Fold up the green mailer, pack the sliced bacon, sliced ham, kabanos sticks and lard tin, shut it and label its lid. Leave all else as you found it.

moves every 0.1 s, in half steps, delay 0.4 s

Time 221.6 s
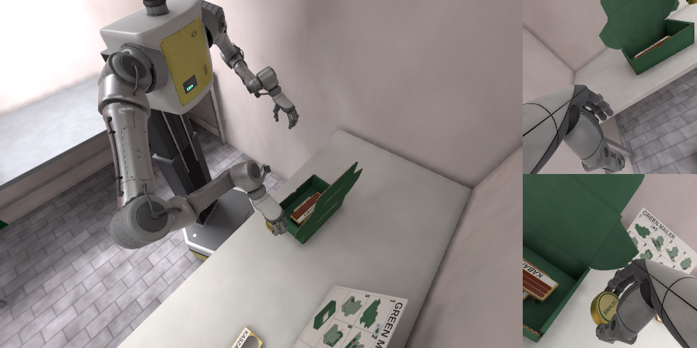C551 R505701357501600499568499426051t513514634i525581635m507582635r488575631e429619314 L520695491500600500420500560069t512492634i525407635m507406636r489406631e453649581

R582498569t500513499e580518564
R580504564t500513498e574518566
R566532554t500513498e556526566
R547560539t500513498e536536561
R521578519t500512499e513538548
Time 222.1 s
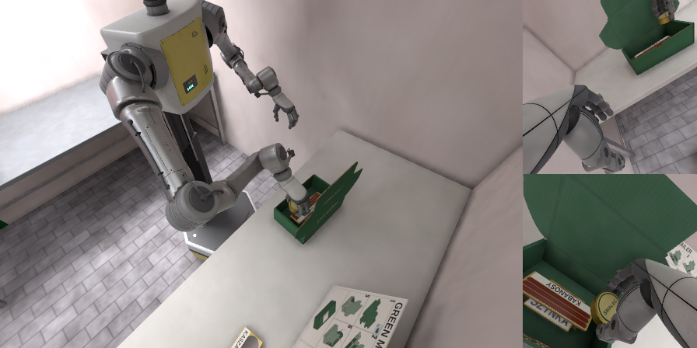C551 R528701375500600499568499426051t513514634i525581635m507582635r488575631e452626328 L519695491500600500420500560069t512492634i525407635m507406636r489406631e453649581

R504576504t500512499e499536534
R496560498t500512499e493528522
R494540498t500513499e494520514
R496520496t500513499
R496506498t500513499
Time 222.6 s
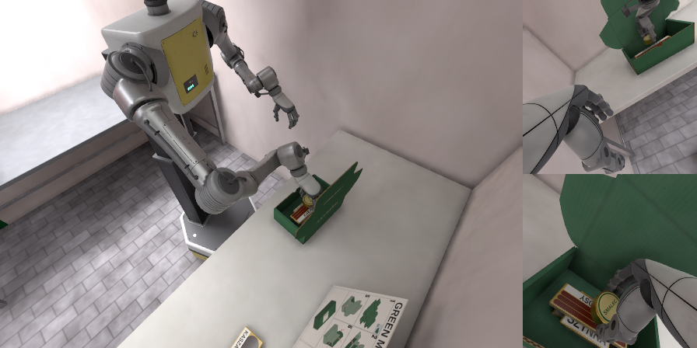C551 R541714386500600499568499426051t513514634i525581635m507582635r488575631e465634344 L520695492500600500420500560069t512492634i525407635m507406636r489406631e453649581

Rt500513499
Rt500513499
Rt500513499
Rt500513499
R496498496t500512499
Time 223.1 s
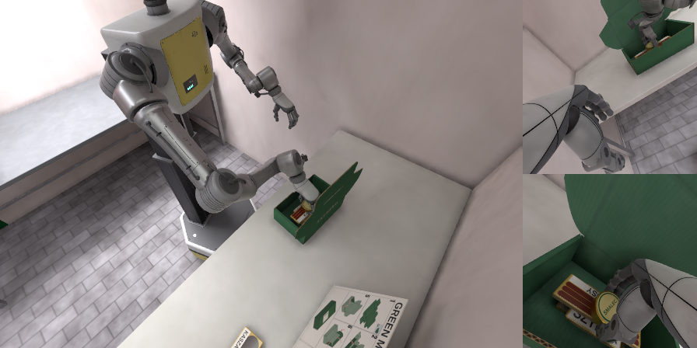C551 R541722386501600499568499426051t513514634i525581635m507582635r488575631e464638348 L519695492500600500420500560069t512492634i525407635m507406636r489406631e453649581

Rt500512499
R496500496t500513498
Rt500513498
Rt500512499
Rt500512499
Rt500507500i499496500m500497500
Rt500501500i500499500m500499500
Rt500499500i500501500m500501500r500501500
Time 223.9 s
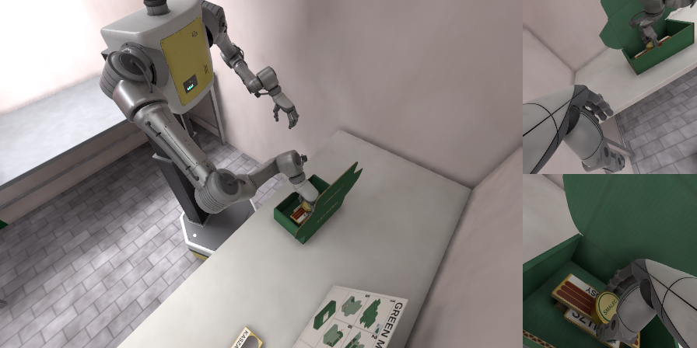C551 R541722385501600499568499426053t512513634i525582636m507582636r488575631e463638347 L520695492500600500420500560069t512492634i525407635m507406636r489406631e453649581

hold
Ri500501500m500501500r500502500
Rt500499500i500501500m500502500r500502500
Rt499496500i500505500m500505500r500505500
Rt499492500i500510500m500509500r500511500
Rt499495500i500510500m500508500r500513500
Rt500499500i499506500r500513500
hold
Rt500502500
hold
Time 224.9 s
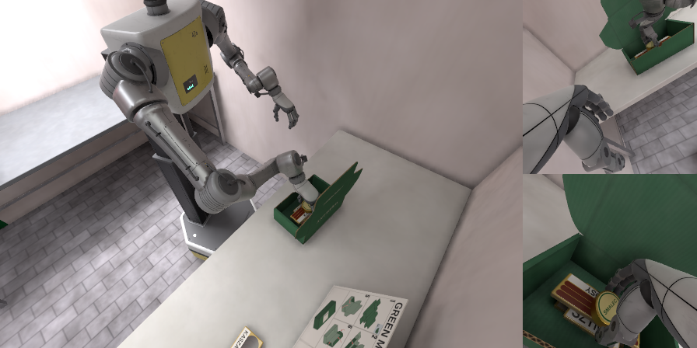C551 R541722385501600499568499426067t511507634i526590636m507590636r488584632e463638347 L520695492500600500420500560069t512492634i525407635m507406636r489406631e453649581

hold
R498466500
R498434500
R494418498e507460468
R486420496500498500500e503458464
R460432485500490500500e482462449
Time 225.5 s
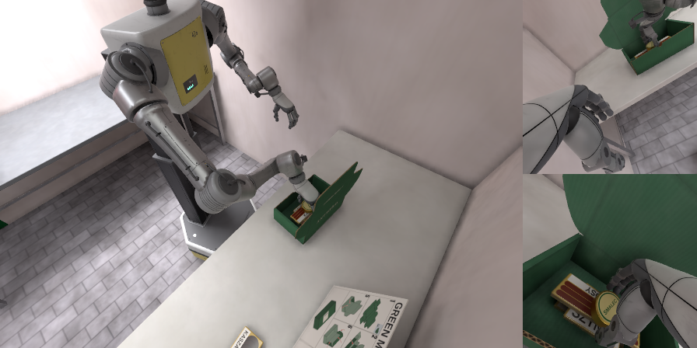C551 R541722385501600499568499426069t512508634i525593636m507593636r488594632e463638347 L520695492500600500420500560069t512492634i525407635m507406636r489406631e453649581

R433448476500482502500e456466435
R411462467502478502500e436466426
R401470465502476502500e428464428
R399474465500476502500e422462430
R401476465500474502500e418460435
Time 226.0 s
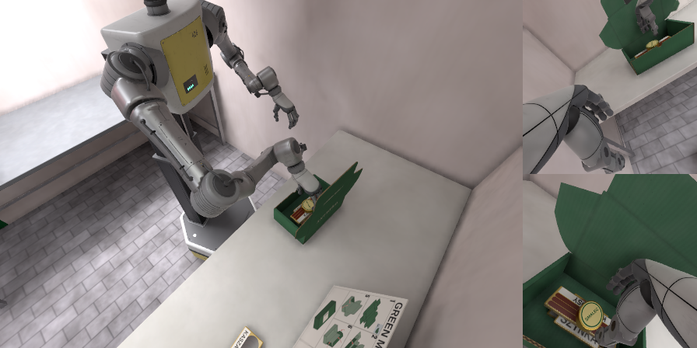C551 R538704384502600499570498428069t512508634i525594636m507593636r488594632e462630338 L520695492500600500420500560069t512492634i525407635m507406636r489406631e453649581

R401476465502474502500e412456439
R401476467502476502500e410450443
R401476467502476502500e407446451
R407478467500476502500e409446459
R439486480500484502500e441462474
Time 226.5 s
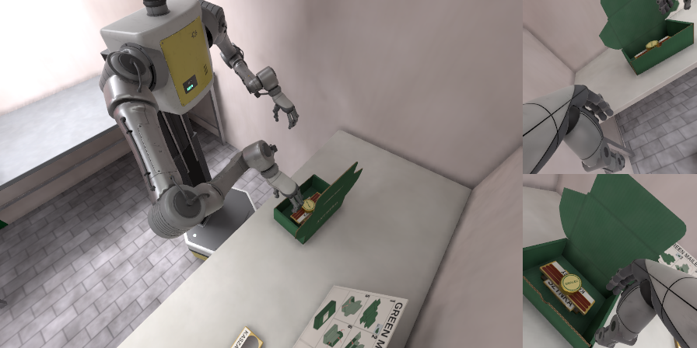C551 R514695376501600499583499445069t512508634i525594636m507593636r488594632e443620320 L519695491500600500420500560069t512492634i525407635m507406636r489406631e453649581

R476494493
hold
hold
hold
hold
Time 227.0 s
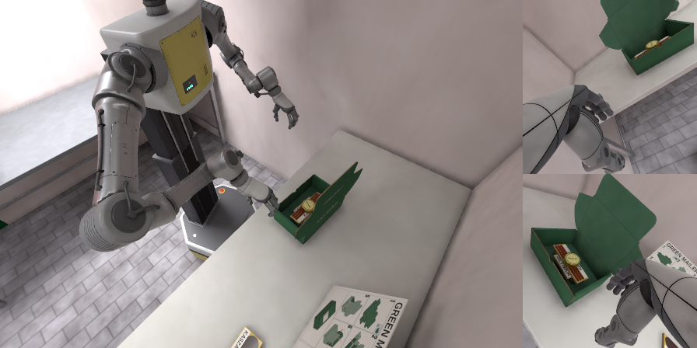C551 R491690368501600500593499463069t512508634i525594636m507593636r488594632e421608309 L519695491500600500420500560069t512492634i525407635m507406636r489406631e453649581

R496498502
hold
hold
hold
B501499496
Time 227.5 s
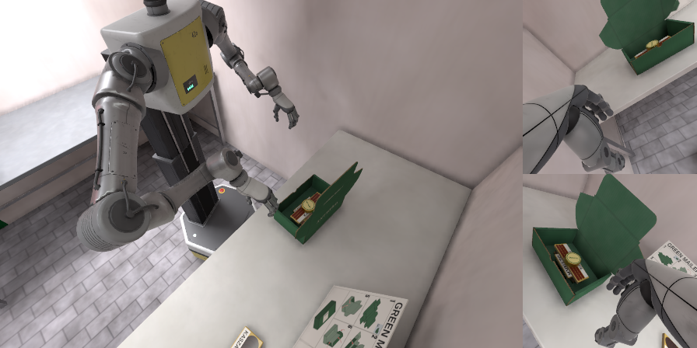C551 R491690368500600500593500463069t512508634i525594636m507593636r488594632e421608308 L520695491500600500420500560069t512492634i525407635m507406636r489406631e453649581

B504497484
B508495467
B512492450
B515490439
B517489432
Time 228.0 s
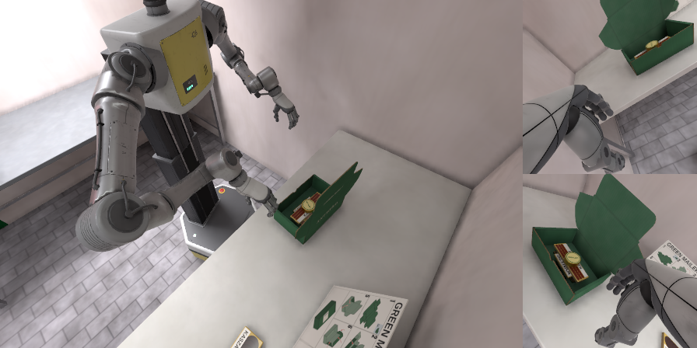C551 R491690367500600500593500462069t512508634i525594636m507593636r488594632e421608308 L520695490500600500420500561069t512492634i525407635m507406636r489406631e453649581

B517489431
B516489435
B514491445
B510493458
B506496475
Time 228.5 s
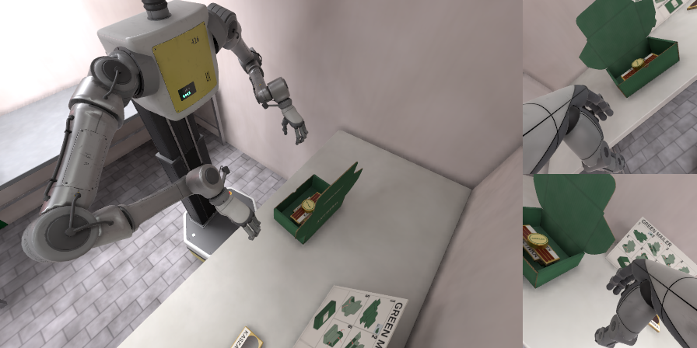C551 R475690345500600500583500444069t512508634i525594636m507593636r488594632e397608302 L528695460500600500434500575069t512492634i525407635m507406636r489406631e478649565

hold
hold
hold
hold
hold
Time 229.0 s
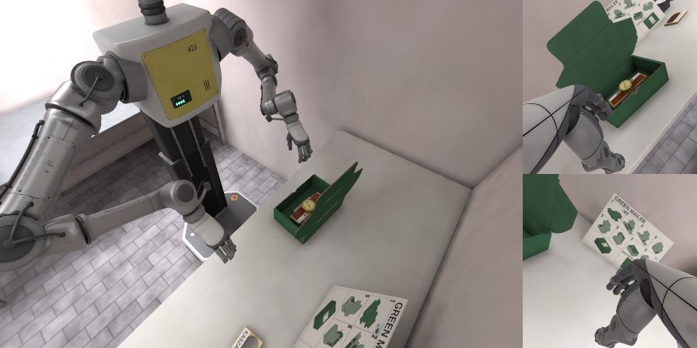C551 R459690330500600500574500432069t512508634i525594636m507593636r488594632e372608300 L529695436500600501447499585069t512492634i525407635m507406636r489406631e499649544

hold
hold
hold
hold
R526488509510500490500t501503500i500498500m500497500r500497500 L505468470494496496500t501496500i500504500m500503499r500503500
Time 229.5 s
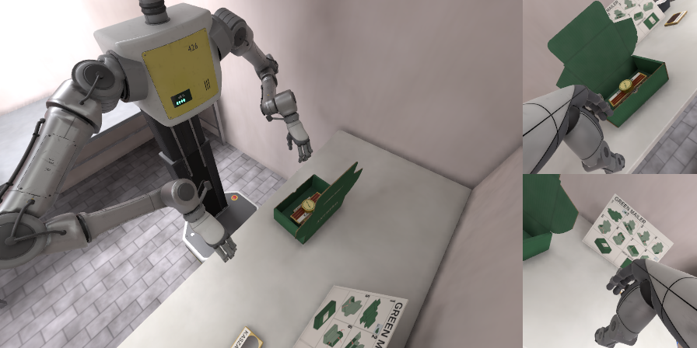C551 R459690331500600500574500432069t512508634i525594636m507593636r488594632e373608300 L529695436500600500446500584069t512492634i525407635m507406636r489406631e499649544

R554476516521500481500t501505500i500494500m500495500r500494500 L510436436488494492500t501493500i500507500m500507499r500507500
R569472518527498477500t501505500i500491500m500495500r500495500 L512420418486492490500t502490500i500510500m500510500r500510500
R569472518529498477500t501505500i500496500m500495500r500495500 L512422420486492490500t502489500i500511500m500511500r500511500
R567472520529500477500t501504500i500496500m500495500r500495500e514502498 L512420422486492490500t502490500i500511500m500511500r500511500
R565472522527500477500t501504500e516508500 L512420424486492490500t501491500i500505500m500510500r500506500
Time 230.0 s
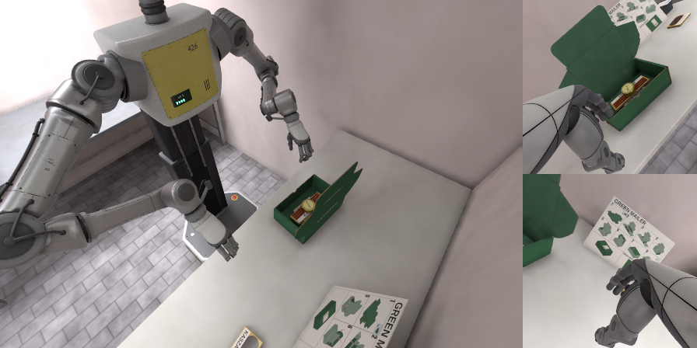C551 R463688332504600505574500432067t512510634i525592636m507592636r488593632e373608300 L530691432502600498445503583065t512490634i525409635m507408635r489407631e500650542

R567472522527500475500t500503500i500497500m500499500e516516502 L510420422486492490500t500498500i500504500m500505500r500505500
R569472520527500475500t501514499i500491499m500496499 L510422422486492490500t500498500i500503500m500503500r500504500
R572474516527500477500t500501500i500499500m500499500 L512422422486492490500t500498500
R574476508525500477500i500502500 L512424422486492490500t500501500i500499500m500500501
R577486482519500483500 L514428418486492490500t500493498i500504499m500503499
